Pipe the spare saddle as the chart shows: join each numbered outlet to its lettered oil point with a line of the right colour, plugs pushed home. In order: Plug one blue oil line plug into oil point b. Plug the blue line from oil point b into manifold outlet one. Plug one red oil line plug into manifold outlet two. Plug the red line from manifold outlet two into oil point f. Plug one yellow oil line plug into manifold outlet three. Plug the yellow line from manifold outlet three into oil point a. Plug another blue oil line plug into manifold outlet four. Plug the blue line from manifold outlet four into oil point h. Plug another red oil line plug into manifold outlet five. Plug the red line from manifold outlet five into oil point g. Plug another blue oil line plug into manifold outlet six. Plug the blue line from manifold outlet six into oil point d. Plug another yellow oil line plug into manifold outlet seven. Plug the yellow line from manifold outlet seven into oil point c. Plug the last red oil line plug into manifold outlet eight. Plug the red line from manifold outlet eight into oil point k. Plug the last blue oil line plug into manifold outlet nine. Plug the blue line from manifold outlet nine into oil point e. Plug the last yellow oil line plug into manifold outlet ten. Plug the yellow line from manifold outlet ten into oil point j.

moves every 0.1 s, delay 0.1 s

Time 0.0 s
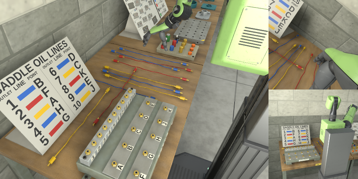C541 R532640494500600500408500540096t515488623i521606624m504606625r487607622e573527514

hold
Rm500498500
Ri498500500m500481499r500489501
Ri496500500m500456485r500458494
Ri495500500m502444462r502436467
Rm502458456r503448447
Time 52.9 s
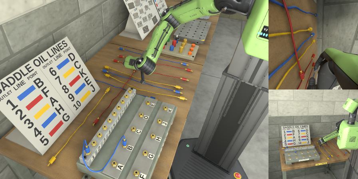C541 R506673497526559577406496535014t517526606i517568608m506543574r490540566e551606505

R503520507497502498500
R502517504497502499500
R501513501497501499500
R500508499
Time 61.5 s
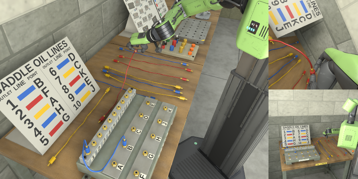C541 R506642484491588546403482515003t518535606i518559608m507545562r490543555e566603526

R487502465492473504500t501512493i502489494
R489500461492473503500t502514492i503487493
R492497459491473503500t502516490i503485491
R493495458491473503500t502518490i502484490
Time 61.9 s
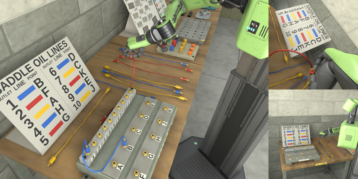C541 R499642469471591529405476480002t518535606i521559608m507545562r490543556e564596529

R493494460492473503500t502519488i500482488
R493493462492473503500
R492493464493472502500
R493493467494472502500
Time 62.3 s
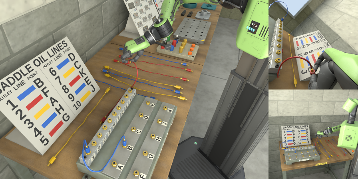C541 R496639451460592505421468448002t517535606i519559609m507545562r490543556e559586531

R496492469494472502500
R499489471493473501500
R501487474492473501500
R503484477492473501500
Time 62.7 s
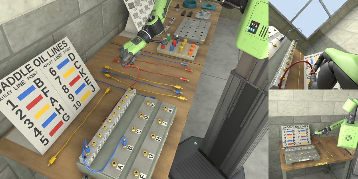C541 R495635438461590481448461424002t517535606i518559609m507545562r490543556e552574530

R505482481493474500500
R507480485493475500500
R510478489492475500500
R513475492492474500500
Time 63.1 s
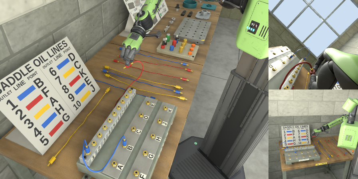C541 R498627429472587458480452414002t517535606i518559609m507545562r490543556e547566528

R516472496493474500500
R517470500493474500500
R520468504492474500500
R523467507492473500500
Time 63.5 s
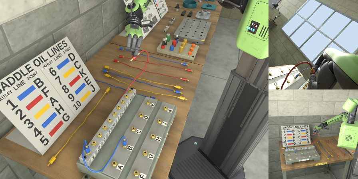C541 R505614428491581442512443419002t518535606i518559609m507545562r490543556e544559526

R526466510491473501500
R527466512491474502500
R525468514491476503500
R522472514492479503500
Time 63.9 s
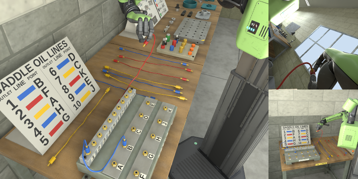C541 R516600432513573433542435437002t518535606i518559609m507545562r490543556e543554525

R518478513493483503500
R515484510494487502500
R509491506497492501500
Rt503518489i504483489
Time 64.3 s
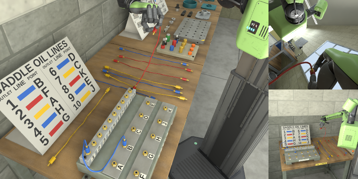C541 R523591436526567431558432455002t518535606i518559609m507545562r490543556e543552525

Rt502514492i502487492r500500499
Rt502509495i502492495
hold
hold
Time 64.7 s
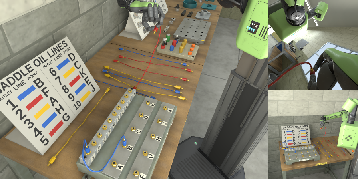C541 R524591437527568431558432456002t518535606i518559608m507545562r490543555e543551524

hold
R501500499
hold
hold
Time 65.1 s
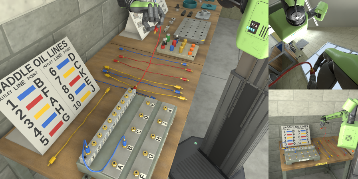C541 R524591437527568431558432456002t519535606i519559608m507545562r490543555e543551525

hold
hold
hold
B500500504
B500500518
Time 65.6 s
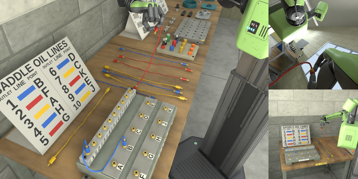C541 R524591437527568431558432456002t519535606i519559608m507545562r490543555e543551525

B500500536
B500500552
R500500497 B500500560
B500500560
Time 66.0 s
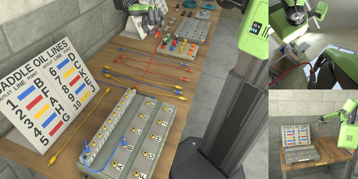C541 R524591427533567434562432461002t519535606i519559608m507545562r490543555e535551516

B500500553
B500500538
B500500520
R500500501
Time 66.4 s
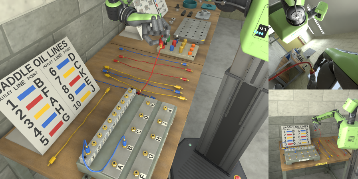C541 R526591409543568440567432471002t519535606i519559608m507545562r490543555e523551499

R499500501
hold
hold
hold
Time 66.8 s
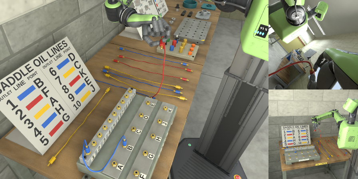C541 R526591409543568440568432472002t519535606i519559608m507545562r490543555e522551498

hold
hold
hold
hold
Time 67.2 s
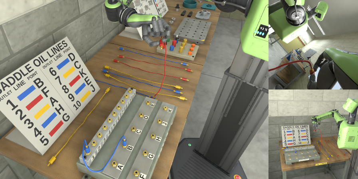C541 R526591409543568440568432472002t519535606i519559608m507545562r490543555e522551498

hold
hold
hold
hold
